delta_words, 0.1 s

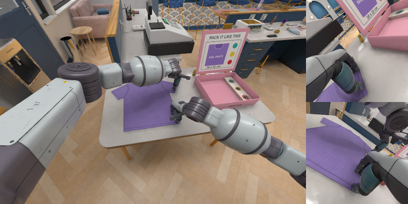R 136 599 387, 0 100 0, -16 0 99, 40, tips 21 28 153, 30 88 155, 5 88 154. L 170 599 659, -1 100 1, -38 0 -93, 39, tips 22 -28 153, 30 -88 154, 6 -88 154. Base. Head -5 50. Camera 621, 0 77 64, 100 0 0

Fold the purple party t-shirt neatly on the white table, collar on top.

R down 2 tipaway 0 open 1t500500500i501500500m500501500 L down 4 away 1 open 1t500500499i500499501m500500500 B500500500 E500500
